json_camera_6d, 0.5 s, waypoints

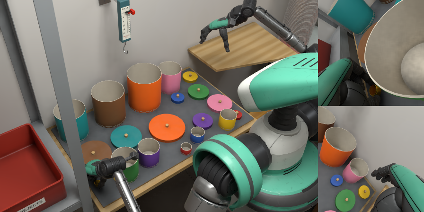R 230 -253 1430, -2 73 68, -84 -38 39, 96, tips 15 -12 123, 21 106 124, 4 106 125, -13 107 122, -28 104 102. L -229 282 1280, -16 79 60, 63 54 -55, 10, tips 15 -28 125, 15 -63 126, 6 -43 74, -10 -40 66, -22 -39 59. Base. Camera 1111, 3 -73 -68
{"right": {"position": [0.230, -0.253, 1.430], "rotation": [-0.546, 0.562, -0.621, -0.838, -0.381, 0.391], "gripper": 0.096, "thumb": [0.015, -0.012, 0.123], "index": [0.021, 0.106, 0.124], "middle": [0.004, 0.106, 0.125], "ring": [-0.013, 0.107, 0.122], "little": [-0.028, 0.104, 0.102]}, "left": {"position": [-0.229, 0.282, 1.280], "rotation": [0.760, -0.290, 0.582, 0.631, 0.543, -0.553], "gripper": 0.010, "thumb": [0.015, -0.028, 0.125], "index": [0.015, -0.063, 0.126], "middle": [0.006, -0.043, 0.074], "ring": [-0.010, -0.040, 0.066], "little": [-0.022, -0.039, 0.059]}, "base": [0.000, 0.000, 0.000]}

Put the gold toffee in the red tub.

{"right": {"position": [0.230, -0.253, 1.431], "rotation": [-0.546, 0.562, -0.621, -0.838, -0.381, 0.391], "gripper": 0.096, "thumb": [0.015, -0.012, 0.123], "index": [0.021, 0.106, 0.124], "middle": [0.004, 0.106, 0.125], "ring": [-0.013, 0.107, 0.122], "little": [-0.028, 0.104, 0.102]}, "left": {"position": [-0.229, 0.276, 1.275], "rotation": [0.760, -0.290, 0.581, 0.631, 0.542, -0.555], "gripper": 0.000, "thumb": [0.016, -0.040, 0.121], "index": [0.017, -0.049, 0.122], "middle": [0.007, -0.043, 0.070], "ring": [-0.010, -0.040, 0.062], "little": [-0.020, -0.040, 0.056]}, "base": [0.000, 0.000, 0.000]}
